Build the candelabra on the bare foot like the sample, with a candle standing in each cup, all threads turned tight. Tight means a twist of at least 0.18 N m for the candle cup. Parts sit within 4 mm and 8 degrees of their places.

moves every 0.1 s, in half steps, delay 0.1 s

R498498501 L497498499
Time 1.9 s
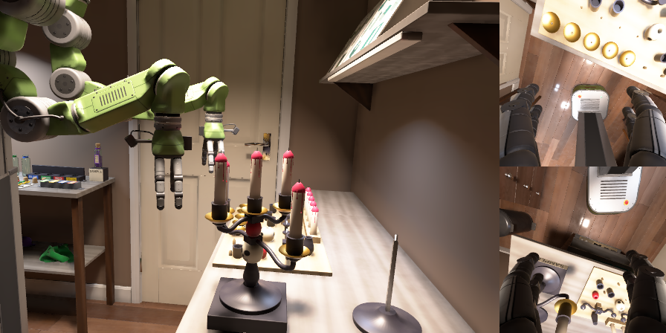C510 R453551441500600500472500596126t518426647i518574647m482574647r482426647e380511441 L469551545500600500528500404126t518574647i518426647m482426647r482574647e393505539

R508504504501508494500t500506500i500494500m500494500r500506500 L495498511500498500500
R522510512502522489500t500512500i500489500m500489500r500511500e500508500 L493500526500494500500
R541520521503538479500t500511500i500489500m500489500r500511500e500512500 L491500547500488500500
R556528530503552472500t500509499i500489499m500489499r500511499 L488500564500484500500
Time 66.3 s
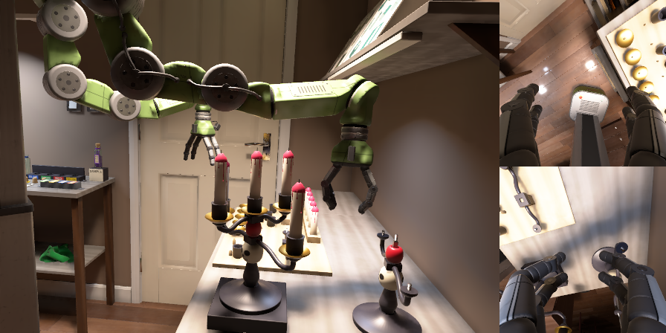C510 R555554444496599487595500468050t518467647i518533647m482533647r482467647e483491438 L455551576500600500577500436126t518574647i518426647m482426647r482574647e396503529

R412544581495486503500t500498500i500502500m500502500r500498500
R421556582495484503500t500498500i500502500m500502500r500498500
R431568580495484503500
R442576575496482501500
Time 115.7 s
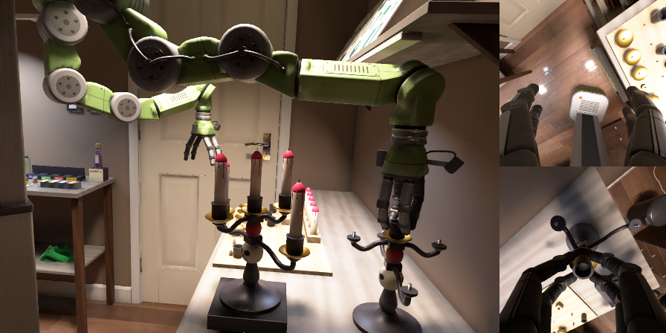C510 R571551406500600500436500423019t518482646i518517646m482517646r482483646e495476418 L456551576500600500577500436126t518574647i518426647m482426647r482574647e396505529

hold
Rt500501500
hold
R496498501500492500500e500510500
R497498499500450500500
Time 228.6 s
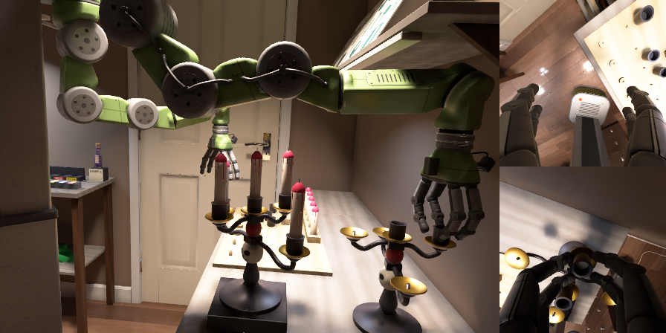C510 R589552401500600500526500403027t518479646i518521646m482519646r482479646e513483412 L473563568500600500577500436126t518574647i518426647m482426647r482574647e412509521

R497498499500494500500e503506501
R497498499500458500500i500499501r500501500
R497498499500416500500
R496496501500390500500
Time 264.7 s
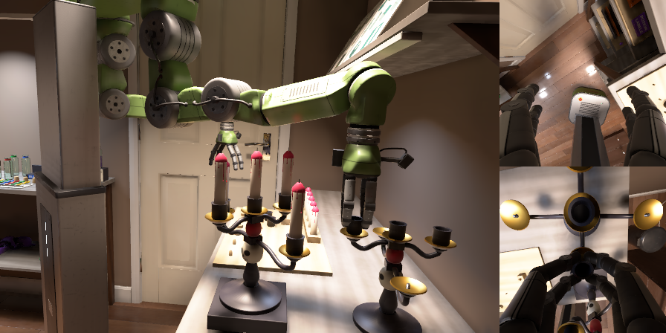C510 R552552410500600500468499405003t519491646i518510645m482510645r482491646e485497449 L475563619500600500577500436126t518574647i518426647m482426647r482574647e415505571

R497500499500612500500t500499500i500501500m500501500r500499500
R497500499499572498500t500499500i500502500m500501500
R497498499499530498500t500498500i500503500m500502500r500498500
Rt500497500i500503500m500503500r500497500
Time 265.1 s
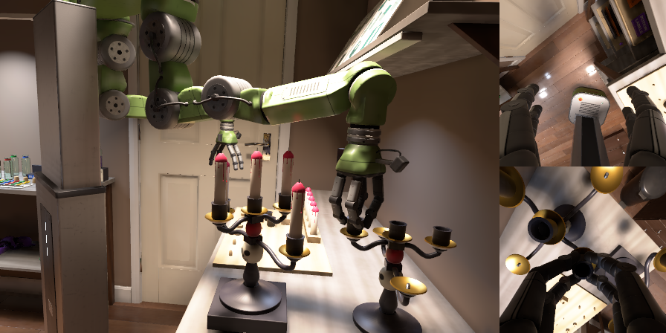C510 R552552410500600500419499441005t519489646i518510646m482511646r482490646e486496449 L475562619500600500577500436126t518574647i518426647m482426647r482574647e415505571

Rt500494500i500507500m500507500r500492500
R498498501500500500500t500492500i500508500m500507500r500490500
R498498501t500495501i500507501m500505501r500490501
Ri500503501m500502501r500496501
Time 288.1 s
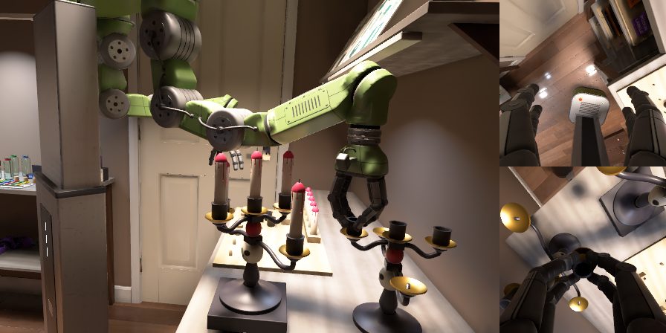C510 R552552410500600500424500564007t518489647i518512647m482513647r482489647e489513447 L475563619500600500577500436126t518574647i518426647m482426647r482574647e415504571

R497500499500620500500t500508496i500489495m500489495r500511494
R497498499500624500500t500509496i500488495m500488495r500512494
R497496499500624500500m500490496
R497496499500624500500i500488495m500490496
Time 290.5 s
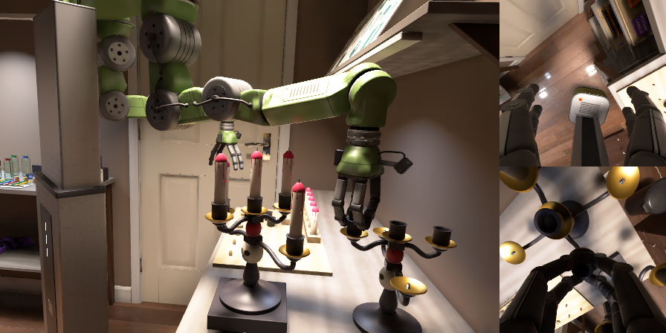C510 R552553410499600500429500429000t519492646i518506645m482509645r482494645e486496449 L475563619500600500577500436126t518574647i518426647m482426647r482574647e415504571

R497498499500522500500
R497498499499514498500t499508496
R497498499499508498500
hold
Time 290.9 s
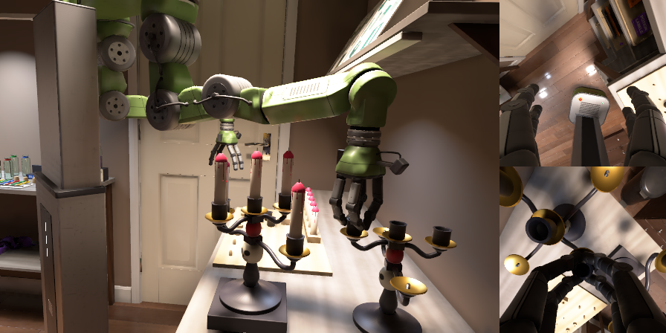C510 R552553410500600500419500441000t519493646i518505645m482509645r482495645e485495449 L475563619500600500577500436126t518574647i518426647m482426647r482574647e415504571

hold
Re506518498
Re506518498
hold
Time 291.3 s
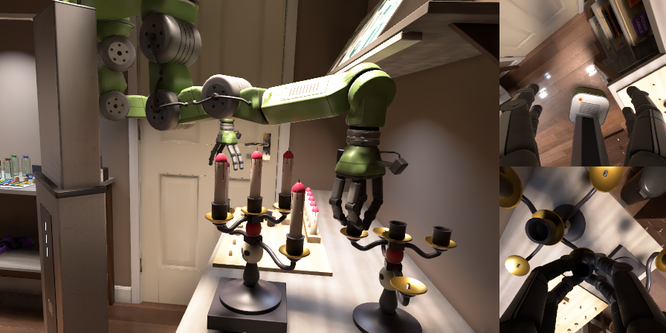C510 R552553410500600500419500442000t519493645i518505645m482509645r482495645e485496449 L475563619500600500577500436126t518574647i518426647m482426647r482574647e415504571

hold
Rt499505498i500493497m500491497r500508497
Rt499498500i500502500m500500499r500498499
Rt499489501i500512501m500509501r500488501
Rt499487501i500516502m500512501r500484502
Rt499487501i500518503m500513502r500483503e504508499
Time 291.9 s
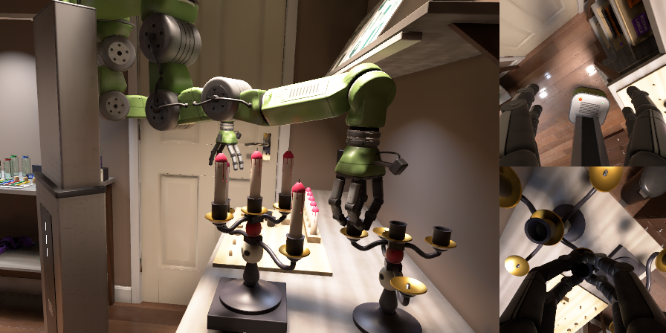C510 R551553410500600500419500442005t519487646i518508644m482512645r482493644e485496449 L475563619500600500577500436126t518574647i518426647m482426647r482574647e415504571

Ri500512502m500507501r500484502
Rt500498500i500504500r500495500
Rt500501500i500499500r500500499e504508499
Ri500498500r500503500e504508499
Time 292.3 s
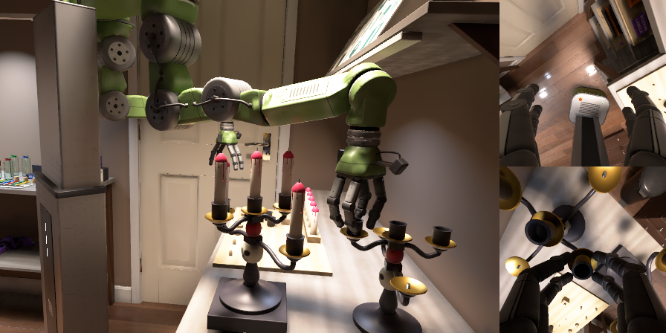C510 R552553410500600500418500443029t518478647i518523647m482521647r482476647e485497449 L476563619500600500577500436126t518574647i518426647m482426647r482574647e415504571

Rm500499500e504508499
hold
hold
R491476501500498500500t500499500i500501500m500501500r500499500e498500501 Le501498502
R483458504500496500500m500502500
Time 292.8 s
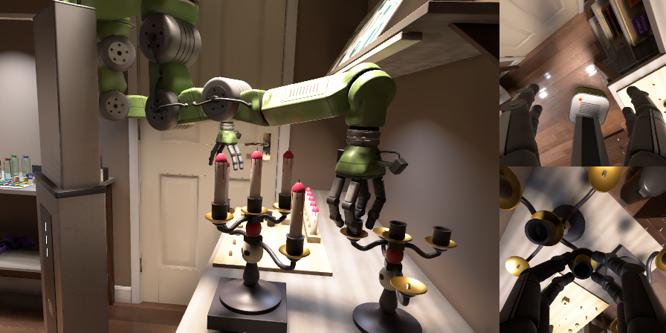C510 R552553410500600500418500443026t518479647i518521647m482521647r482479647e485497449 L475563619500600500577500436126t518574647i518426647m482426647r482574647e415504571

R475454517500488500500
R469470536501478502500t500498500i500502500m500502500r500498500
R471484568500462500500
R473496596500448500500t500498500i500502500m500502500r500498500
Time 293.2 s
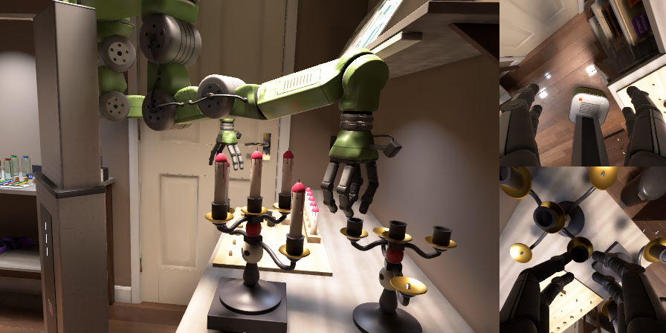C510 R548545413500600500423500436029t518478647i518522647m482523647r482478647e482495451 L475563619500600500577500436126t518574647i518426647m482426647r482574647e415504571

R476506618501438502500i500502500r500498500
R477512627501434502500t500498500i500502500m500502500r500498500
R480518632501430502500i500502500m500502500r500498500
R480522632503428501500t500498500i500502500m500502500r500498500
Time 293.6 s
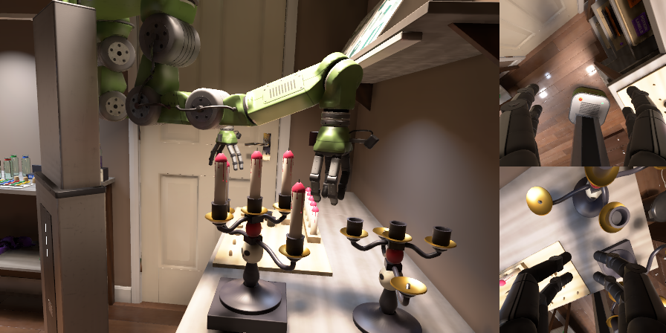C510 R543546435500600499454499411033t518476647i518525647m482524647r482475647e473503462 L475563619500600500577500436126t518574647i518426647m482426647r482574647e415504571

R480526632503426501500t500498500i500502500m500502500
R479528630501426502500t500498500i500502500m500502500r500498500
R479532630501424502500
R478538628504420502500t500498500i500502500m500502500r500498500
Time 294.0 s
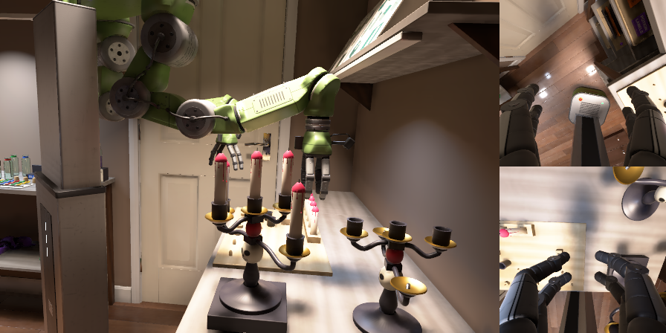C510 R539551461500600499503499400038t518473647i518527647m482527647r482473647e465509470 L475563619500600500577500436126t518574647i518426647m482426647r482574647e415504571

R478544625504418502500
R478546625503416501500t500498500i500502500m500502500r500498500
R480548624502414499500
R479550623503412501500m500502500
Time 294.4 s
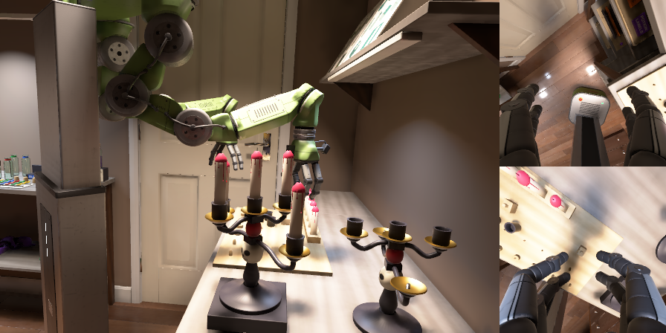C510 R536558483500600499550500413041t518471647i518528647m482528647r482472647e462515474 L475563619500600500577500436126t518574647i518426647m482426647r482574647e415504571

R476552622503414501500
R475554620503414501500t500499500i500501500r500499500
R471556618503418501500
R469556612503424501500
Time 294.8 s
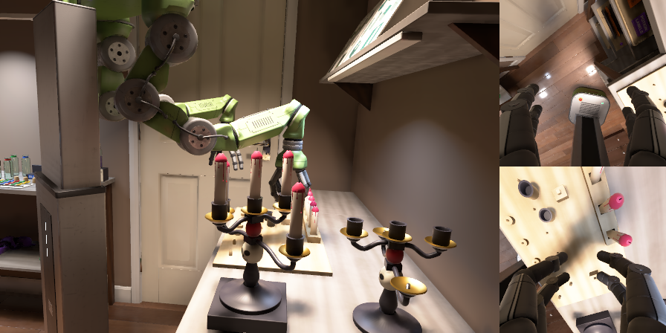C510 R531569511500600499593500464043t518470647i518530647m482530647r482470647e463521479 L475563619500600500577500436126t518574647i518426647m482426647r482574647e415504571

R468552599502436499500
R465546581502450499500
R466536557503468501500
R471528536503482501500
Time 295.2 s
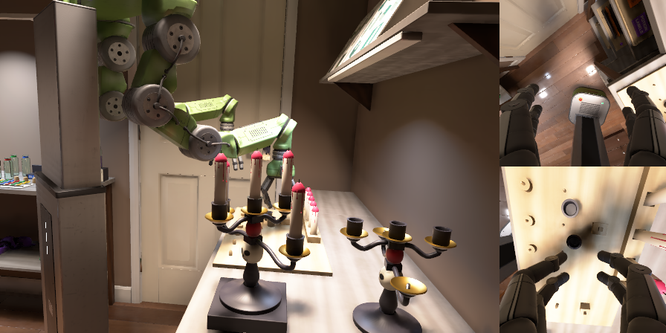C510 R525580531500600499600500509045t518470647i518530647m482530647r482470647e465525485 L475563619500600500577500436126t518574647i518426647m482426647r482574647e414504571

R484514516502492499500
R493504504
hold
hold
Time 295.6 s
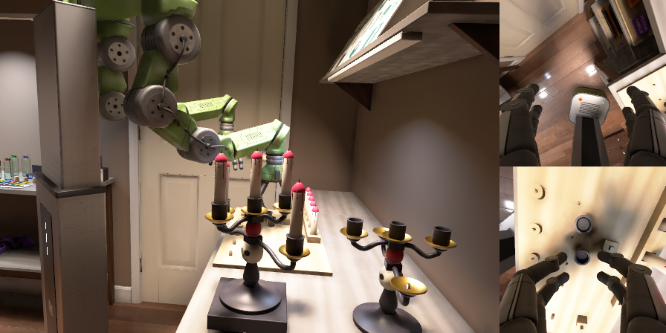C510 R521584536500600499598500517045t518470647i518530647m482530647r482470647e464527486 L475563619500600500577500436126t518574647i518426647m482426647r482574647e414504571

hold
hold
R501500497
hold
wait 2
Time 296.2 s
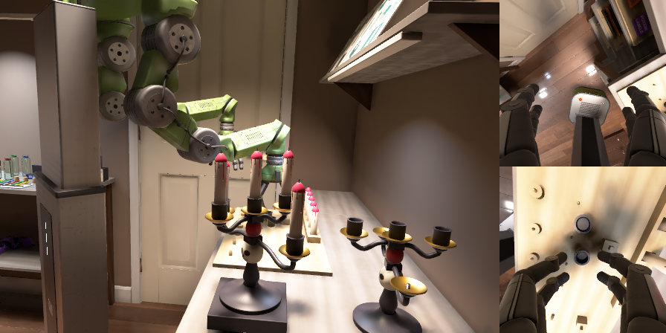C510 R522584536500600500598500517045t518470647i518530647m482530647r482470647e464527486 L475563619500600500577500436126t518574647i518426647m482426647r482574647e414504571

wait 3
R497522499t500505500i500494500m500494500r500506500e499496498 Le501490502
R496542498502500499500t500508500i500492500m500491500r500508500
R496550498t500512500i500487500m500487500r500513500
R496544498t500512500i500487500m500487500r500513500
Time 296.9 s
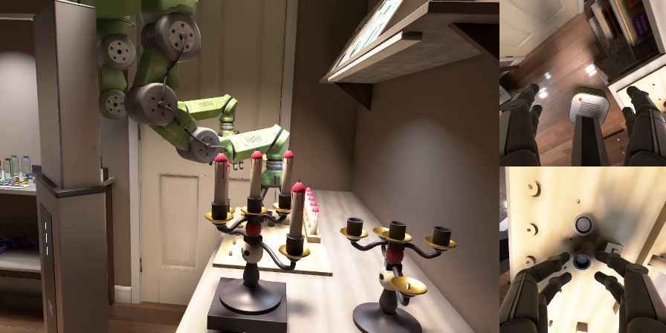C510 R521589536500600500598500517033t518475647i518525647m482524647r482475647e463527485 L475563619500600500577500436126t518574647i518426647m482426647r482574647e414502571

R497526499t500512500i500488500m500488500r500512500
Rt500504499i500493498m500493498r500507498
Rt500502499i500497499m500497499r500503499
R499498498t500502499i500497499m500497499r500503499
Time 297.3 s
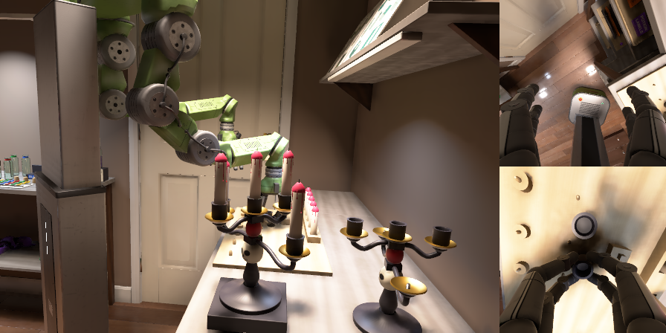C510 R521594536500600500598500517010t518487646i518512646m482513646r482487647e463529485 L475563619500600500577500436126t518574647i518426647m482426647r482574647e414503571

Rt500505499i500494498m500493498r500507498
Rm500494498r500506498
hold
hold
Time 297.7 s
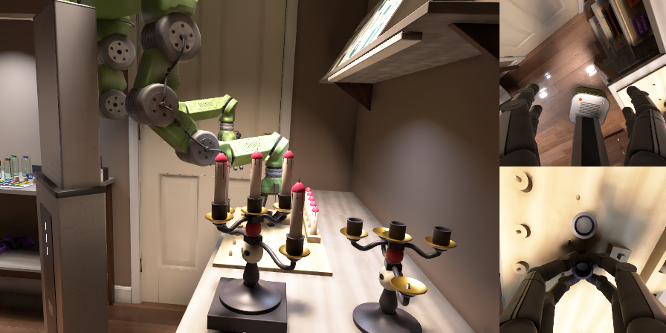C510 R521594536500600500598500517007t518488646i518511646m482511646r482489646e463529485 L475563619500600500577500436126t518574647i518426647m482426647r482574647e414503571

hold
hold
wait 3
R509480492
R521462481
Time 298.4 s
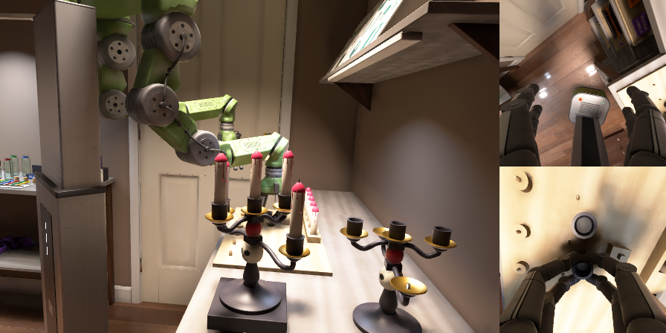C510 R521594536500600500598500517007t518488646i518511646m482510646r482489646e463529485 L475563619500600500577500436126t518574647i518426647m482426647r482574647e414503571

R541446465501498502500t500504499i500494498
R557442449
R565438435t500504498m500495498r500505498
R559440427
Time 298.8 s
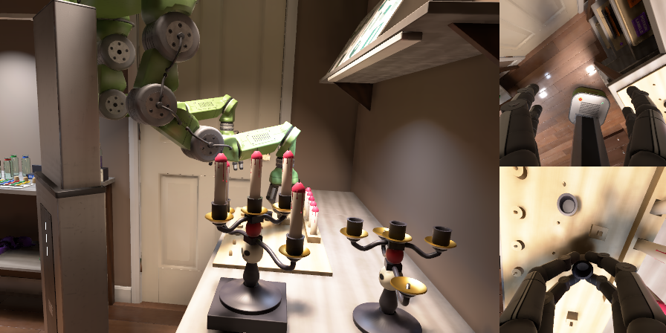C510 R531583528499600501598500518006t518489646i518511646m482510646r482489646e466526485 L475563619500600500577500436126t518574647i518426647m482426647r482574647e414503571

R546442414497498499500
R532446404
R520450397
R512452396500498500500
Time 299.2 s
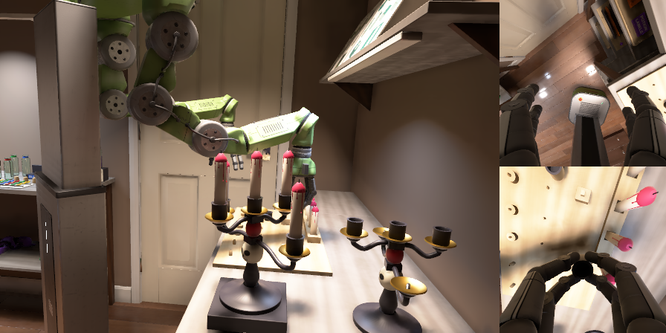C510 R539573513499600501598500519006t518489646i518511646m482510646r482490646e470522481 L475563619500600500577500436126t518574647i518426647m482426647r482574647e414503571

R506456395
R504458391
R501460391497498499500
R498460393
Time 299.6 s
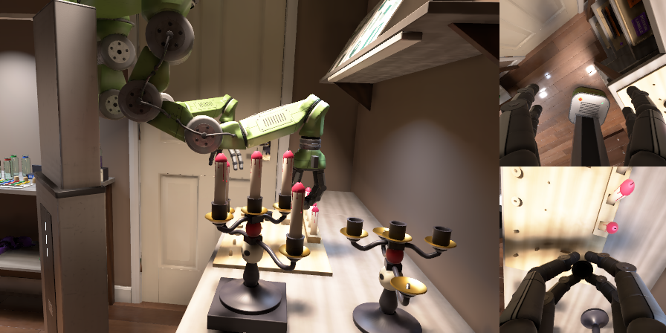C510 R542563488500600501598500520006t519489646i518511646m482510646r482490646e468519476 L475563619500600500577500436126t518574647i518426647m482426647r482574647e414503571

R495462392
R494462391
R494466391498498501500
R494466391
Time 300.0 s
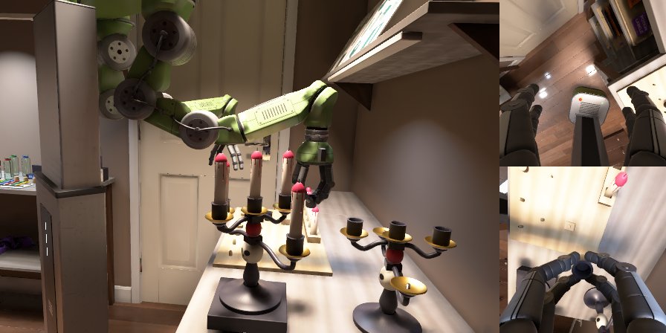C510 R541557469500600501598500521006t519489646i518511646m482510646r482490646e467515471 L475563619500600500577500436126t518574647i518426647m482426647r482574647e414503571

R496466390
R496468390
R496470390497498499500
R494474388i501493498m501497499
